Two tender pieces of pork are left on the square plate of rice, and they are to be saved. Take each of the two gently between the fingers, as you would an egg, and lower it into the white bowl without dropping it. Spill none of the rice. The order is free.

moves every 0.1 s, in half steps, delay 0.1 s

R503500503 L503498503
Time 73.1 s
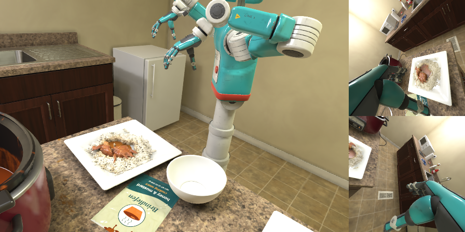C526 R493530477500600500400500498063t510492581i514569582m503570583r492570580l481569568e512500531 L507539411500600500600500502063t510508581i514431582m503430583r492430580l481431568e577512399

R503504503 L503504503
R503516503e495524498 L503518501e498512501
R501534502e492544496 L503534501e499524503
R501548502e492552496 L501546504e499532503
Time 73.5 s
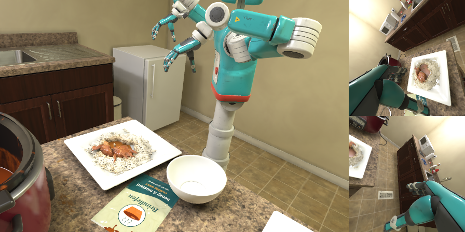C526 R493533477500600500400500498063t510492581i514569582m503570583r492570580l481569568e512501531 L507542410500600500600500502063t510508581i514431582m503430583r492430580l481431568e577513399

R503548503e493550498 L501546504e499534503
R503544503e493548498 L503542501e499536503
R503538503e495546498 L503538503e498538501
R503538503e495546498 L503540503e496538501
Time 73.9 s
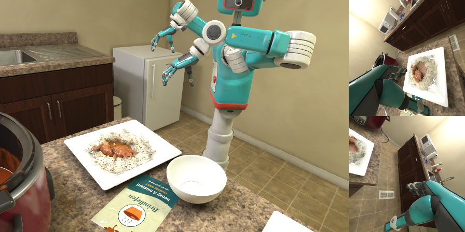C526 R493543477500600500400500498063t510492581i514569582m503570583r492570580l481569568e510512531 L507552410500600500600500502063t510508581i514431582m503430583r492430580l481431568e578520400

R503538503e495544498 L503538503e496538501
R503528503e497538497 L503528503e496536501
Re499522496 Le498522501
hold
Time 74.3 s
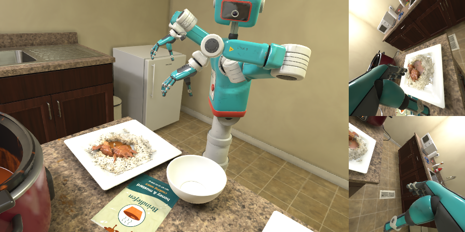C526 R493550477500600500400500498063t510492581i514569582m503570583r492570580l481569568e509521531 L507559411500600500600500502063t510508581i514431582m503430583r492430580l481431568e578528401

hold
hold
L503500501
hold
L500500500500502500500
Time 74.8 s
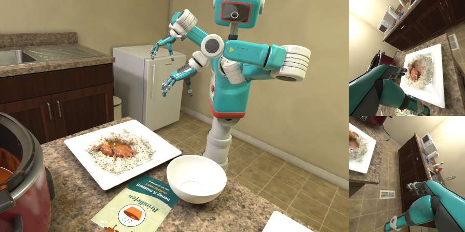C526 R493550477500600500400500498063t510492581i514569582m503570583r492570580l481569568e509522531 L507559411500600500600500502063t510508581i514431582m503430583r492430580l481431568e578529401

L495504493501508502500
L486510486503514501500
R503500501 L478516476505522502500e472536481
L470526470505530502500e462544478
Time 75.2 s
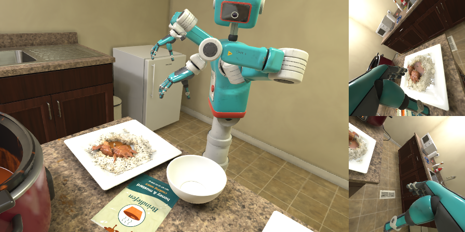C526 R493550477500600500400500498063t510492581i514569582m503570583r492570580l481569568e509522531 L505561409500600501600500497063t510508581i514431582m503430583r492430580l481431568e576530400

L461536469502538506500e452544479
L455546470498544507500e444546482
L450556473495550510500e435546485
L446562481491552512500e428542490
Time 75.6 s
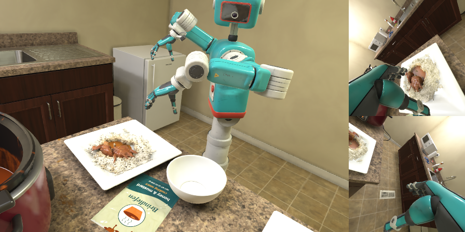C526 R493550477500600500400500498063t510492581i514569582m503570583r492570580l481569568e509522531 L495570401497600504594504466063t510508581i514431582m503430583r492430580l481431568e567540396

L444562486486552514500
L445560490482552515500
L449552495478550516500e429526509
L454542497476546517500e432516512
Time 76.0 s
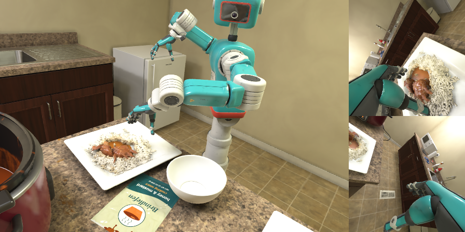C526 R493550477500600500400500498063t510492581i514569582m503570583r492570580l481569568e509522531 L484582398489599498576508436063t510508581i514431582m503430583r492430580l481431568e552548395

L460530500476540515500e444508516
L468520501479532512500e452504515
L478510499484522510500e464502513
L489504500491514505500e476502511
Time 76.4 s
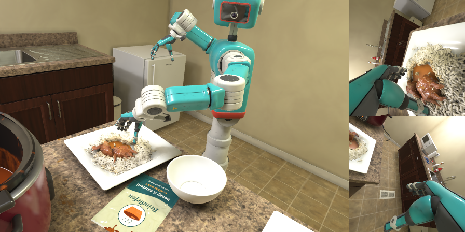C526 R493550477500600500400500498063t510492581i514569582m503570583r492570580l481569568e509522531 L474590397475596487552501414063t510508581i514431582m503430583r492430580l481431568e541550398

L499500503497506503500
hold
hold
hold
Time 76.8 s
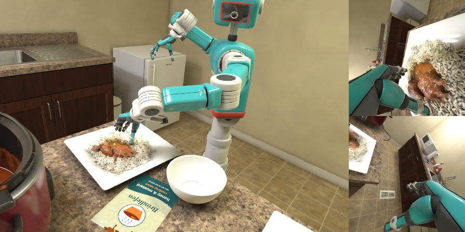C526 R493550477500600500400500498063t510492581i514569582m503570583r492570580l481569568e509522531 L473590396473595486548500412063t510508581i514431582m503430583r492430580l481431568e539550399

hold
hold
L506498506
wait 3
L501512504
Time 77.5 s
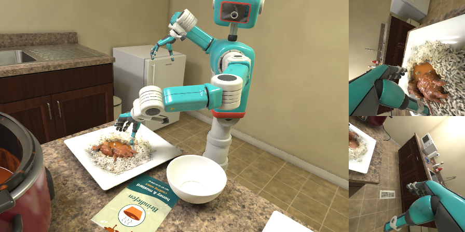C526 R493550477500600500400500498063t510492581i514569582m503570583r492570580l481569568e509522531 L473590397473595485548500412063t510508581i514431582m503430583r492430580l481431568e540550399

L501526502
L498538501497498499500
L497544499
L498540501
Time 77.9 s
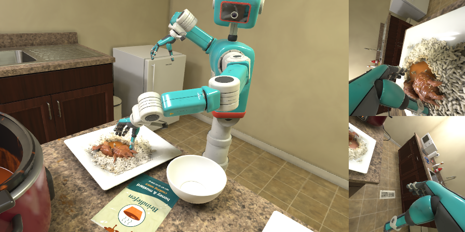C526 R493550477500600500400500498063t510492581i514569582m503570583r492570580l481569568e509522531 L472595396473595485549500413063t510508581i514431582m503430583r492430580l481431568e538552399

L498532501
L500524500
L501520502
L501510504
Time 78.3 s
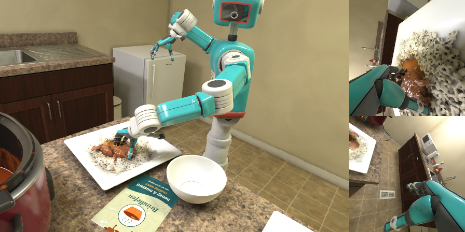C526 R493550477500600500400500498063t510492581i514569582m503570583r492570580l481569568e509522531 L471603396474595484549499413063t510508581i514431582m503430583r492430580l481431568e535555401

hold
L503498503
Lt500495501i500504501m500506500r500506500l500504502
Lt500488501i500512501m500512500r500512500l500509504
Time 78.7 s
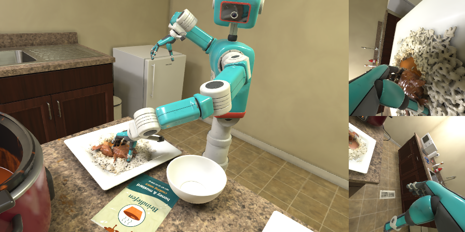C526 R493550477500600500400500498063t510492581i514569582m503570583r492570580l481569568e509522531 L471605395473595484549499413063t510508581i514431582m503430583r492430580l481431568e534556402

Li500512500m500512500r500512500
Lt500496501i500501500m500499500r500504500l500503502
Lt500495500i500501500m500499500r500503500l501503501
Lt500494500r500504500l501504501
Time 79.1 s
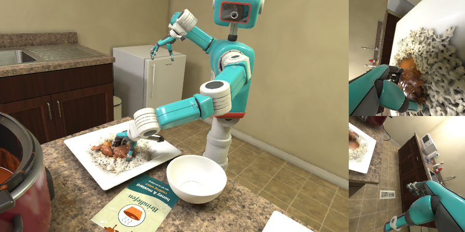C526 R493550477500600500400500498063t510492581i514569582m503570583r492570580l481569568e509522531 L471605395473595484549499413051t510501582i514440583m503440583r492441580l481439571e534556402

Lm500502500
hold
L504496505l499498499
L506484504i500502500l499498499
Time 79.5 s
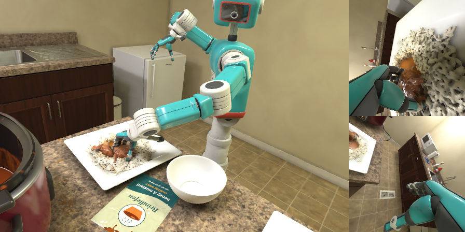C526 R493550477500600500400500498063t510492581i514569582m503570583r492570580l481569568e509522531 L471605395473595484549499413050t511499582i514439583m503439583r491442580l483445573e534556402

L508472504l499498499
L510462505t499495500
L513456506
L518452504i500502500
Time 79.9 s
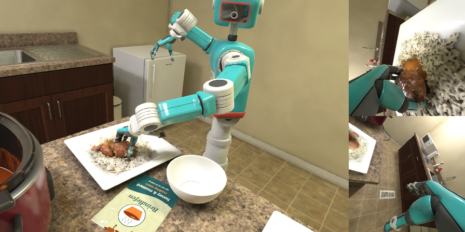C526 R493550477500600500400500498063t510492581i514569582m503570583r492570580l481569568e509522531 L472600396473595484549499413049t511499582i514440583m503439583r491442580l482446573e537554400

L522452501m500501500r500503500l500498499
L519462499i500503500
L513474502t500495500r500504500l499499499
L508486504l499499499
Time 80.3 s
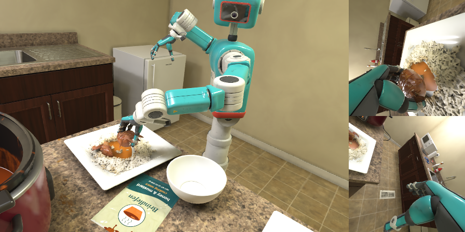C526 R493550477500600500400500498063t510492581i514569582m503570583r492570580l481569568e509522531 L475591395473595484549499413049t511499582i514440583m503440583r491442580l483446573e542550398

L505492502m500501500l499499499
Lt499494500i500503500l500498499
L503498503l500498499
Lm500501500r501504500l500498499
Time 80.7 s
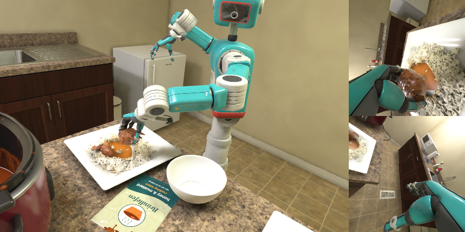C526 R493550477500600500400500498063t510492581i514569582m503570583r492570580l481569568e509522531 L476590395473595484549499413047t511498582i514441583m503441583r491443580l482447574e542550397

Ll499499499
Ll499499499
Li500503500l499498499
L512494498500496500500l500498498
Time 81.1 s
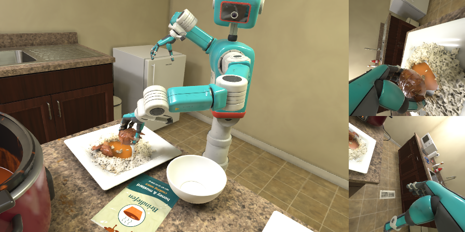C526 R493550477500600500400500498063t510492581i514569582m503570583r492570580l481569568e509522531 L476590395473595484549499413047t511498582i514441583m503441583r492444581l482448574e542550398

L528486490500490500500
L548476478501480502500
L568470465501472502500t499494500
L580470458500466500500
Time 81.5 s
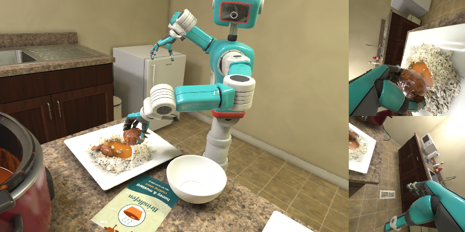C526 R493550477500600500400500498063t510492581i514569582m503570583r492570580l481569568e509522531 L481587392474595483556500417046t511498582i514442583m503442583r492444581l482446572e549549396

L582476457500464500500
L580484458500464500500e573494503
L577490459500464500500e567500508
L575496460500462500500
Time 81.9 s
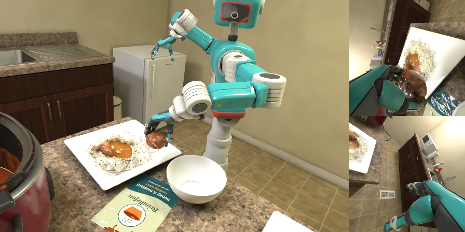C526 R493550477500600500400500498063t510492581i514569582m503570583r492570580l481569568e509522531 L498582382479595477575500434046t511498582i514442583m503442583r492444581l482446572e567546395

L573502461500462500500
L572504463500464500500
L568504465500466500500
L557504471500472500500
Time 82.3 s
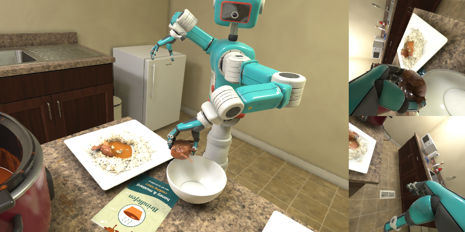C526 R493550477500600500400500498063t510492581i514569582m503570583r492570580l481569568e509522531 L514583373486595472590501457046t511498582i514442583m503442583r492444581l482446572e580545399

L541502479499480498500
L524500489499488498500
L509498497500494500500
L504498501
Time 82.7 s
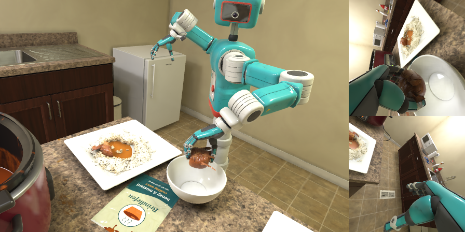C526 R493550477500600500400500498063t510492581i514569582m503570583r492570580l481569568e509522531 L523584368492595470596500472046t511497582i514442583m503442583r492444581l482446572e586544401

hold
L501498504
hold
hold
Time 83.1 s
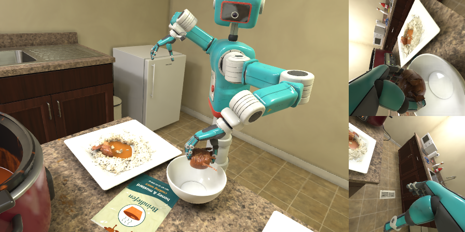C526 R493550477500600500400500498063t510492581i514569582m503570583r492570580l481569568e509522531 L523584368492595470596500473046t511497582i514442583m503442583r492444581l482446572e586544401

hold
hold
hold
hold
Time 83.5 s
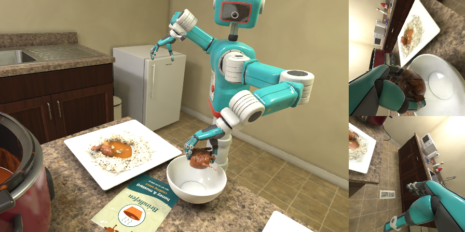C526 R493550477500600500400500498063t510492581i514569582m503570583r492570580l481569568e509522531 L523584368492595470596500473046t511497582i514442583m503442583r492444581l482446572e586544401

hold
hold
hold
hold
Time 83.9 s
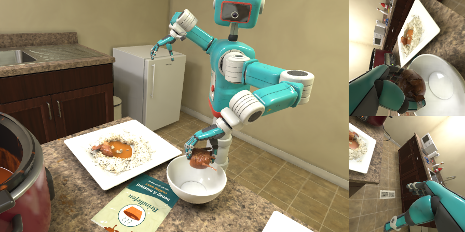C526 R493550477500600500400500498063t510492581i514569582m503570583r492570580l481569568e509522531 L523584368492595470596500473046t511497582i514442583m503442583r492444581l482446572e586544401

hold
hold
hold
hold
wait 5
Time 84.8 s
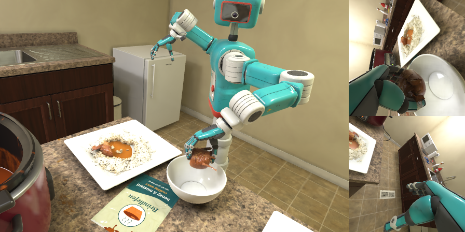C526 R493550477500600500400500498063t510492581i514569582m503570583r492570580l481569568e509522531 L523584368492595470596500473046t511497582i514442583m503442583r492444581l482446572e586544401

hold
hold
hold
hold
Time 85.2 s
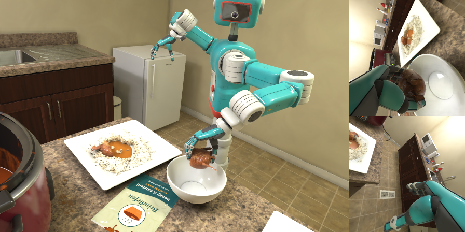C526 R493550477500600500400500498063t510492581i514569582m503570583r492570580l481569568e509522531 L523584368492595470596500473046t511497582i514442583m503442583r492444581l482446572e586544401

hold
hold
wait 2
L503518503
L501540504
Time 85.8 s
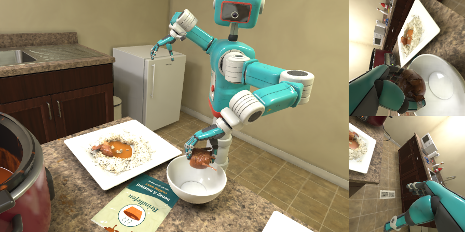C526 R493550477500600500400500498063t510492581i514569582m503570583r492570580l481569568e509522531 L523584368492595470596500473046t511497582i514442583m503442583r492444581l482446572e586544401

L501556504
L501564504
L501558504
L503546501
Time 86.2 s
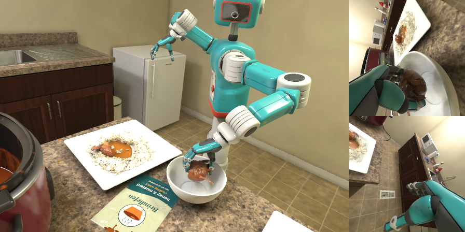C526 R493550477500600500400500498063t510492581i514569582m503570583r492570580l481569568e509522531 L523595368491595471596500473046t511497582i514442583m503442583r492444581l482446572e585547401

L503532501
L503522503
L501512504t499497501i500501501m500499500r500501500l500498500
Lt499502501i500497501m500496500r500495500l500494500
